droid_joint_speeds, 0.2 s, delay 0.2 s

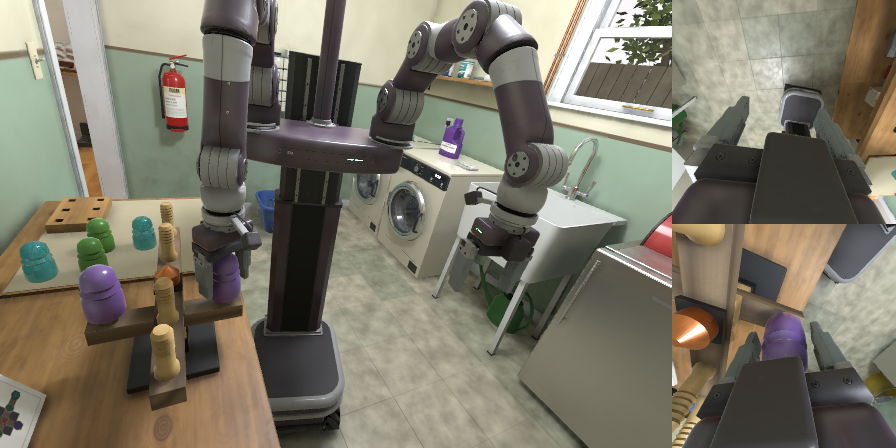R joints 4 36 35 94 0 15 129, 421 -211 959, 0 0 -100, -73 68 0, 72. L joints 8 36 32 71 0 41 -8, 515 251 1039, 0 0 -100, 0 -100 0, 94. Torso joints 864. Base. Camera 915 -133 1351, -87 21 -45, 16 98 15

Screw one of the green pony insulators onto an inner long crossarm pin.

[-0.01, -0.43, -0.12, 0.25, -0.01, 0.30, 0.19, 0.23, 0.00, -0.01, 0.00, 0.00, 0.00, 0.00, 0.00, 0.00, -0.001, 0.000, 0.000, 0.00]
